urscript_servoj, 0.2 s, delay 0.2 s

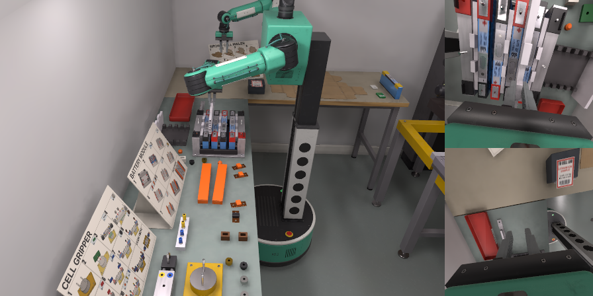R joints 53 103 -61 127 -88 80 116, 358 -507 350, -1 0 -100, -100 0 1, 26. L joints 77 20 -102 117 71 -82 10, 407 7 217, 1 0 -100, 100 0 1, 13. Torso joints 867. Base. Camera 301 1735 1056, 2 -84 -55, -100 -3 1
servoj([0.9171, 1.7945, -1.0614, 2.2106, -1.5412, 1.3902, 2.0207]) # right
rq_move(195) # right
servoj([1.3485, 0.3560, -1.7768, 2.0426, 1.2410, -1.4233, 0.1676]) # left
rq_move(225) # left
set_torso([0.867])
set_base([0.000, 0.000, 0.0000])

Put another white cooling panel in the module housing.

servoj([1.3329, 0.3518, -1.7888, 2.0295, 1.2194, -1.4144, 0.1686]) # left
rq_move(255) # left
